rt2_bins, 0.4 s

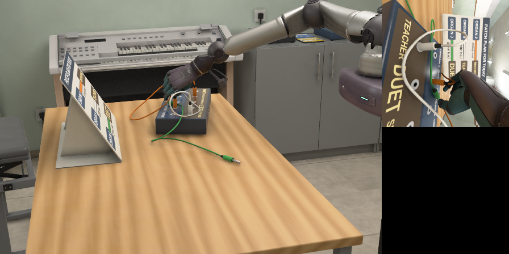R 578 -487 91, 33 -60 -73, 88 48 0, 11, tips 15 29 125, 15 66 126, 6 43 74, -10 40 66, -21 39 60. Base. Camera 873 1288 615, -19 -92 -34, -98 21 -3

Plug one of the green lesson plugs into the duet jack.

0 128 128 127 128 127 127 227 128 128 128 128 127 128 128 128 128 128 128 128 128 128 128 128 128 128
